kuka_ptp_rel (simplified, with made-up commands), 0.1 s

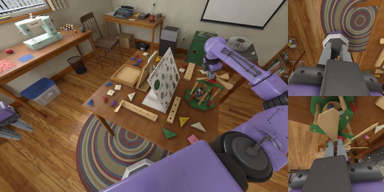R joints 89 90 100 98 -59 -138 -19, 401 -595 1001, -10 -39 -92, 97 -25 0, 11. L joints 129 77 70 119 61 128 -154, 400 329 1051, 0 0 -100, 50 -87 0, 27. Torso joints 716. Base. Camera 108 -29 1427, 57 -24 -79, -39 -92 0

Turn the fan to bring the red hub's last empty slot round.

R: GRIP(6.0)
